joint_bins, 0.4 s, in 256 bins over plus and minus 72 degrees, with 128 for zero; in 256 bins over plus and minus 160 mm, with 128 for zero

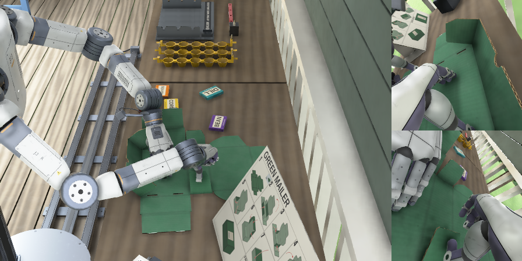R joints 39 24 -32 68 71 -60 -61, 652 -146 37, 20 11 -97, 38 91 18, 30, tips 17 15 107, 16 77 107, 6 44 74, -10 40 66, -21 39 60. L joints 63 19 -91 80 82 -40 -27, 510 -64 15, 1 -3 -100, -14 99 -3, 96, tips 16 12 122, 21 -106 124, 4 -106 125, -13 -107 122, -28 -104 102. Torso joints 689. Base. Camera 408 -1395 1135, 14 79 -59, 98 -18 -1

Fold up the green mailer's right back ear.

129 124 123 122 124 131 118 76 127 129 128 128 128 128 128 128 128 128 128 128 128 128 128 128 128 128 128 128 128 128 232 128 128 128 128 128 128 128 128 128 128 128 128 128 128 128 128 128 128 128
